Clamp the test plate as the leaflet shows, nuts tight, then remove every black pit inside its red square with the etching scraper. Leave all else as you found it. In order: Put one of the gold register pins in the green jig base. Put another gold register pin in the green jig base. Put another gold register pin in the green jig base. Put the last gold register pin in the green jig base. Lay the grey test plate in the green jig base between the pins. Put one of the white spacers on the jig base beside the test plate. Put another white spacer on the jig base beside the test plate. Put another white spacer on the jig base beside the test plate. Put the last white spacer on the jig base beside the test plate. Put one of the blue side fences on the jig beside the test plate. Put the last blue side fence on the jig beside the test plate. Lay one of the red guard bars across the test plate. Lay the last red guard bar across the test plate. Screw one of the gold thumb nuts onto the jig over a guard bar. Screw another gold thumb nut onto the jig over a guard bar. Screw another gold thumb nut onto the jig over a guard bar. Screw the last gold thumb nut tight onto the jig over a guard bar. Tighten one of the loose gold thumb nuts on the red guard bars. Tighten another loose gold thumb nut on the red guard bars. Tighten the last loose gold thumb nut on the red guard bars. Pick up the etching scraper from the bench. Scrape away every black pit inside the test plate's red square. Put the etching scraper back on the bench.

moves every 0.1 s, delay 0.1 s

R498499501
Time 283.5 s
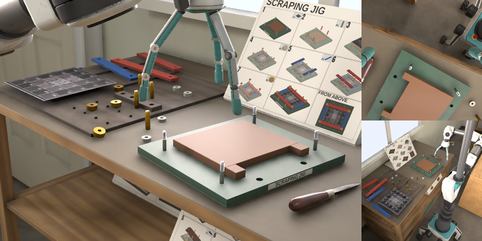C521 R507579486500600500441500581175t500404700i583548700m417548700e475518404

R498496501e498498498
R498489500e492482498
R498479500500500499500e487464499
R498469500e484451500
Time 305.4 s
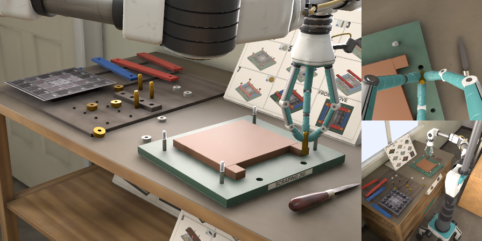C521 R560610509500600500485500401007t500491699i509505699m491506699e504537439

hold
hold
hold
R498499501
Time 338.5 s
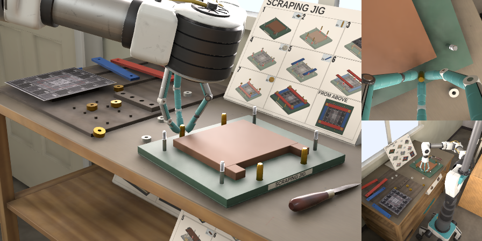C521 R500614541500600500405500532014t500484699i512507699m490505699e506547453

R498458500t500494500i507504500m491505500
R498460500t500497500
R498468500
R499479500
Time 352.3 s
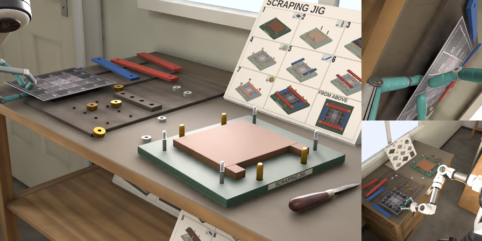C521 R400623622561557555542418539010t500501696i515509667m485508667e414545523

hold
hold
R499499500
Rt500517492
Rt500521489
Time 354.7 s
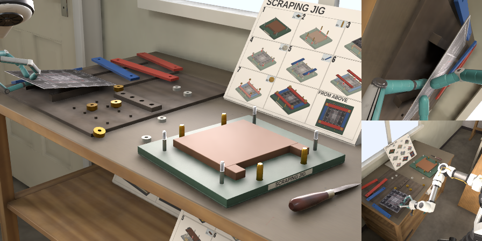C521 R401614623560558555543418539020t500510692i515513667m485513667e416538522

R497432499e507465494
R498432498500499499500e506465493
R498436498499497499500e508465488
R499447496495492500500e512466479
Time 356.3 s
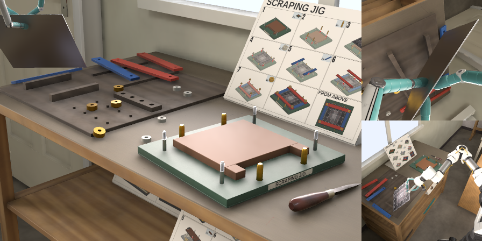C521 R401577607508581558504442581020t500507693i514515668m485515669e431511479

R505497477501473504500e502502460
R504496476503473505500
R505497476504473505500
R505497477506473505500
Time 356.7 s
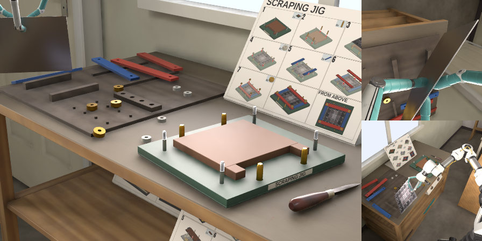C521 R402577600486581556483442580020t500507693i515515668m485515668e431512468

R505498477507473505500
R504498477509474506500
R504499476510474506500
R504499477511475506500
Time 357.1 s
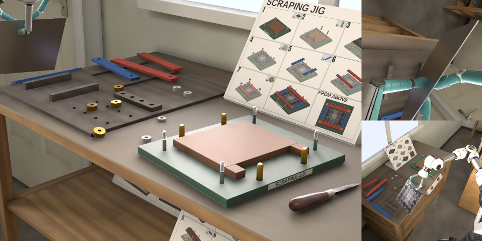C521 R403577592465576555465435567020t500507694i515515669m485515668e431516460

R504499477512475506500
R504499478514477507500
R503498479514479507500
R501498485511485505500
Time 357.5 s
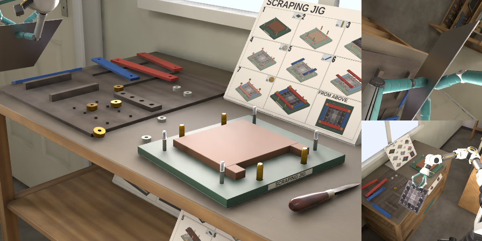C521 R403577585446566552454425548020t500506694i515515669m485515668e431521456

hold
hold
R498497499
R498497499501500502500
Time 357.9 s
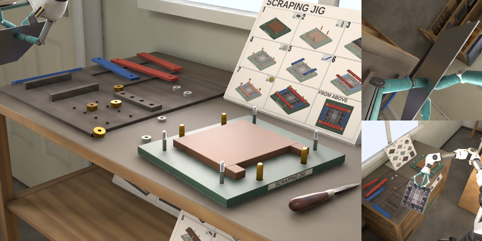C521 R403577582439561550452421537020t500506694i515515668m485515669e431522456

hold
hold
hold
B501499500
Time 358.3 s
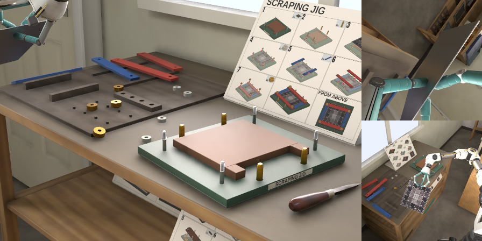C521 R403577582438560551452420537020t500506694i515515668m485515669e431522455

B502494498
B504486496
B507477493
B510470491
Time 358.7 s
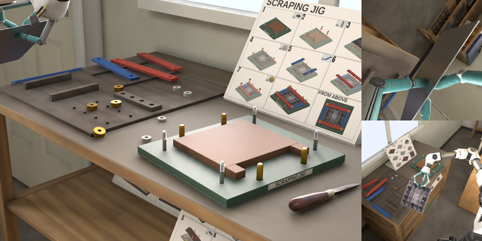C521 R406576581439561551452421538020t500506694i515515668m485515669e435522453

B511463489
B513457487
B515451485
B517446483
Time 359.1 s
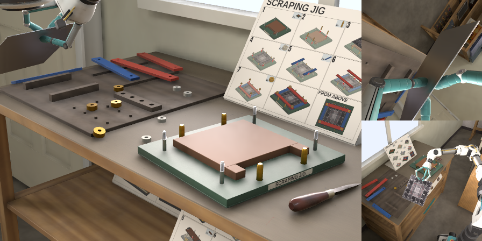C521 R426577572441560553454420539020t500506694i515515668m485515669e451523442

B518442482
B519438481
B520434480
R498497500501499501500 B521432479
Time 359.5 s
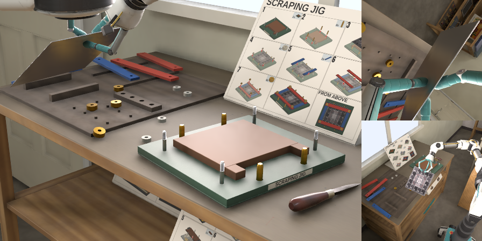C521 R455577558443560556456420542020t500506694i515515668m485515669e473523427

B522430479
B522430478
R497497500501500501500 B521430478
B520431479
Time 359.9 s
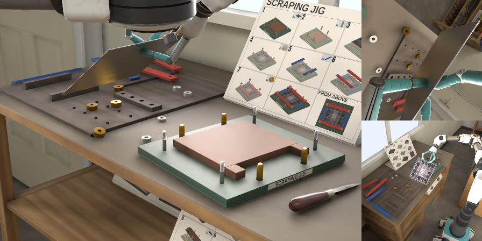C521 R488577540446560559459420544020t500506694i515515668m485515669e498522408

B520433480
B520436481
B519440482
B517445483
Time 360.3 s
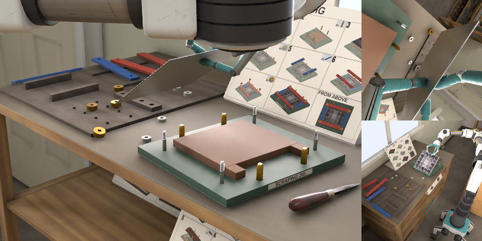C521 R517577521450560562462420546020t500506694i515515669m485515669e520522390

B515450484
B514456486
B512462488
B510469490
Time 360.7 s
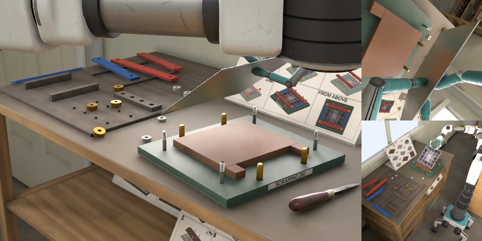C521 R538577506452560564464420547020t500506694i515515669m485516669e535522376

B507476493
B505484495
B503492498
hold
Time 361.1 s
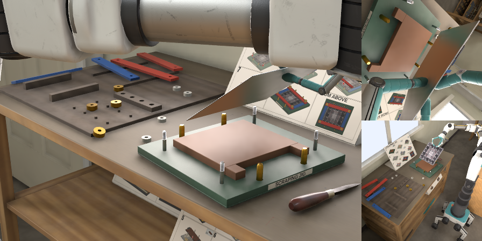C521 R548577498454560565464420548020t500506694i515515669m485515669e540522370

hold
hold
hold
hold
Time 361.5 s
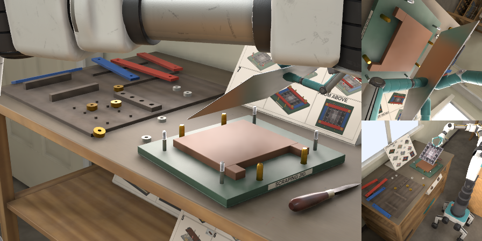C521 R547577499454560565464420548020t500506694i515515669m485515669e540522370

R497508504
R494518510
R491528515
R492532516
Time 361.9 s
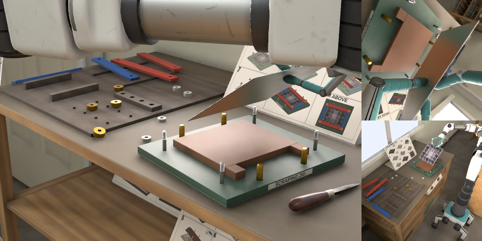C521 R547580501454560565464420548020t500506694i515515669m485515669e541524372

R493534513501500501500
R494535509
R496537506e505511514
R497537503e504511512
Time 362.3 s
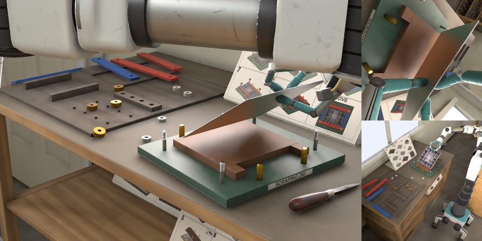C521 R545592505453560565465420548020t500506694i515515669m485515669e543527376

R497537502
R496538502
R495539502500500500500
R495537503
